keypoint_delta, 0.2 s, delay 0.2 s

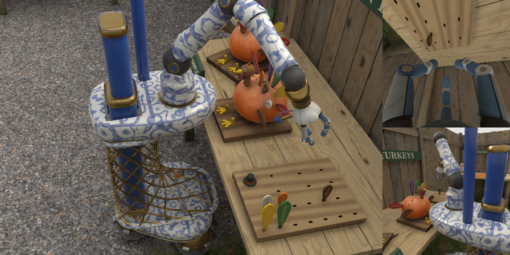R 420 957 999, 43 90 -5, 48 -18 86, 40, tips 0 -28 146, 24 14 147, -24 14 146. Base. Camera 1230, 0 68 73, 100 0 0

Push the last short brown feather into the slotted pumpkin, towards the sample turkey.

R531561421489511533511489521t500500500i500500500m500500500
